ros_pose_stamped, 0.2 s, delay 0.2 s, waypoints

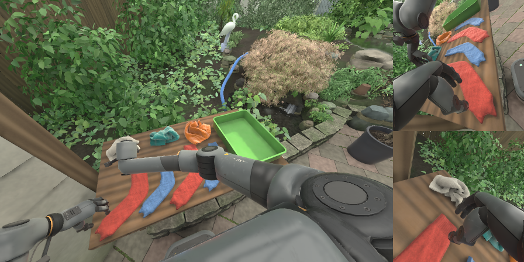R 604 176 95, 0 0 -100, 98 21 0, 45, tips 17 16 124, 26 77 125, 6 77 125, -15 78 121. L 355 318 96, 1 0 -100, -57 82 0, 45, tips 17 -16 123, 26 -77 125, 6 -77 124, -15 -78 121. Base. Camera 125 -26 728, 64 -23 -73, -33 -94 0
right_pose: {position: {x: 0.6043, y: 0.1764, z: 0.0950}, orientation: {x: 0.628, y: 0.778, z: -0.001, w: 0.000}}
right_gripper: {position: 0.0452}
right_thumb: {thumb_x: 0.0168, thumb_y: 0.0157, thumb_z: 0.1236}
right_index: {index_x: 0.0263, index_y: 0.0775, index_z: 0.1246}
right_middle: {middle_x: 0.0056, middle_y: 0.0774, middle_z: 0.1246}
right_ring: {ring_x: -0.0154, ring_y: 0.0779, ring_z: 0.1210}
left_pose: {position: {x: 0.3552, y: 0.3175, z: 0.0960}, orientation: {x: -0.299, y: 0.954, z: 0.000, w: 0.005}}
left_gripper: {position: 0.0450}
left_thumb: {thumb_x: 0.0170, thumb_y: -0.0159, thumb_z: 0.1234}
left_index: {index_x: 0.0263, index_y: -0.0775, index_z: 0.1248}
left_middle: {middle_x: 0.0056, middle_y: -0.0774, middle_z: 0.1244}
left_ring: {ring_x: -0.0154, ring_y: -0.0782, ring_z: 0.1209}
base: {forward: 0.0000, left: 0.0000, turn_left: 0.000}

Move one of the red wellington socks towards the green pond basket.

right_pose: {position: {x: 0.6043, y: 0.1761, z: 0.0784}, orientation: {x: 0.629, y: 0.777, z: -0.002, w: 0.001}}
right_gripper: {position: 0.0453}
right_thumb: {thumb_x: 0.0169, thumb_y: 0.0157, thumb_z: 0.1236}
right_index: {index_x: 0.0261, index_y: 0.0773, index_z: 0.1247}
right_middle: {middle_x: 0.0056, middle_y: 0.0775, middle_z: 0.1246}
right_ring: {ring_x: -0.0157, ring_y: 0.0782, ring_z: 0.1210}
left_pose: {position: {x: 0.3546, y: 0.3171, z: 0.0801}, orientation: {x: -0.297, y: 0.955, z: 0.000, w: 0.006}}
left_gripper: {position: 0.0456}
left_thumb: {thumb_x: 0.0171, thumb_y: -0.0155, thumb_z: 0.1234}
left_index: {index_x: 0.0263, index_y: -0.0778, index_z: 0.1250}
left_middle: {middle_x: 0.0056, middle_y: -0.0780, middle_z: 0.1244}
left_ring: {ring_x: -0.0157, ring_y: -0.0790, ring_z: 0.1209}
